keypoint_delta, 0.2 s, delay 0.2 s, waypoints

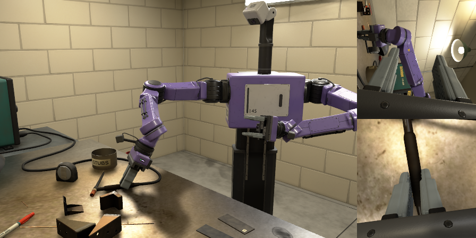R -188 460 1037, -48 86 -15, -30 0 95, 16. L 251 289 1148, -88 -22 -42, 12 -96 24, 50. Camera 479, 0 22 98, 100 1 0

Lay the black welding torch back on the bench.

R500500500516500449484500552 L500499500499502500500502500
